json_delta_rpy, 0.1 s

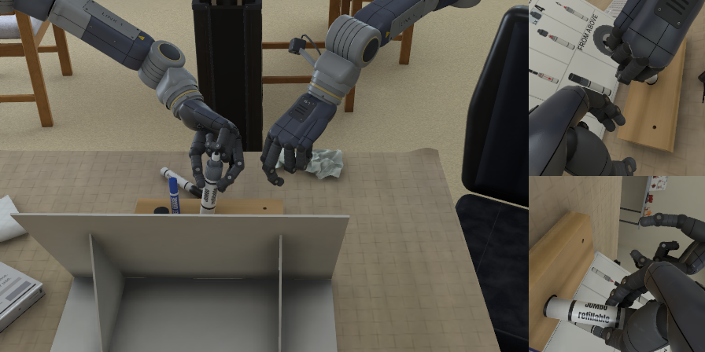R 548 5 988, 85 -9 -52, 10 99 0, 18, tips 13 29 124, 24 62 126, 7 62 125, -10 42 60, -22 40 54. L 525 132 995, 0 0 -100, -63 78 0, 41, tips 15 -19 124, 24 -74 125, 6 -75 125, -10 -40 66, -22 -40 59. Base. Camera 1465 98 1691, -80 -1 -60, 0 100 -1

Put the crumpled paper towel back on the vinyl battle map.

{"right": {"position": {"x": -0.7, "y": -2.5, "z": -0.3}, "rotation": {"roll": 1.5, "pitch": -0.3, "yaw": 0.0}, "grip": 0.03}, "left": {"grip": 0.43}}
